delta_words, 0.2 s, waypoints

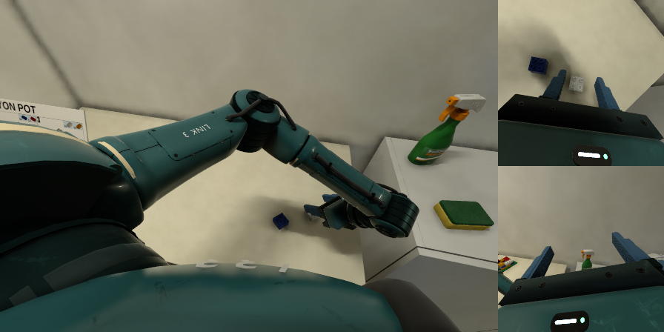R 431 20 150, 10 7 99, 95 -30 -8, 110. L 184 496 314, -34 74 58, 87 0 50, 55. Base. Head 33 48. Camera 1300, 0 74 67, 100 0 0

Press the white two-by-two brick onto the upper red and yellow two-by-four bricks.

R right 0 L left 3 down 17 away 1 tipaway 0 E501500
